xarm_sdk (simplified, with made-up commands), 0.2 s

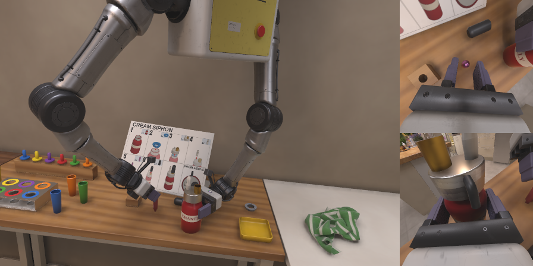R -15 79 82, -9 99 -9, 100 9 0, 73. L 143 153 80, 0 -71 -71, -100 0 0, 33. Base. Camera -625 607 606, 72 -63 -29, -64 -77 7
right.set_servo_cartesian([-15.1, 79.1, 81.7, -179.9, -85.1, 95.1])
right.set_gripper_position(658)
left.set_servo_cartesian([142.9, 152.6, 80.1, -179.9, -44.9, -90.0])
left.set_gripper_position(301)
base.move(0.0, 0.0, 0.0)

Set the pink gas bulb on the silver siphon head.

right.set_servo_cartesian([-15.0, 79.8, 81.9, -179.9, -85.0, 95.0])
right.set_gripper_position(543)
left.set_servo_cartesian([142.2, 138.6, 66.1, -180.0, -44.8, -90.0])
left.set_gripper_position(272)
